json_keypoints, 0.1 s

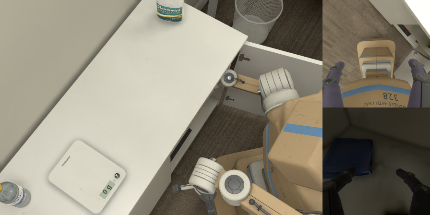R 381 -527 487, 72 -29 -63, -38 -92 -1, 80, tips 0 -48 146, 0 48 146. L 361 -7 892, -7 0 -100, 0 -100 0, 126, tips 0 75 146, 0 -74 147. Camera 490 146 1996, -5 -37 -93, -98 20 -3
{"right": {"points": [294.5, -491.7, 562.5, 399.7, -480.5, 486.9, 361.4, -573.1, 486.2], "thumb": [0.0, -48.4, 146.1], "index": [0.0, 48.4, 146.3]}, "left": {"points": [370.0, -7.4, 1011.3, 361.3, -80.5, 891.7, 361.3, 65.6, 891.6], "thumb": [0.0, 74.6, 146.0], "index": [0.0, -74.1, 146.5]}}

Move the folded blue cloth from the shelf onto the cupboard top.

{"right": {"points": [341.4, -491.1, 561.4, 448.5, -479.4, 488.6, 411.9, -572.6, 488.6], "thumb": [0.0, -48.3, 146.1], "index": [0.0, 48.6, 146.5]}, "left": {"points": [370.0, -7.3, 1011.4, 361.2, -80.4, 891.7, 361.1, 65.7, 891.7]}}
